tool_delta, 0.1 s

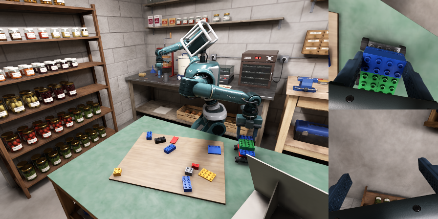R -55 380 1634, 0 100 0, -13 0 -99, 110. L 394 513 738, 0 100 -1, 95 0 -30, 62. Base. Camera 597, -2 41 91, 100 5 0

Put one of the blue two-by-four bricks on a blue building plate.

R501501499500500500500 L501499518502501500490 B500500500
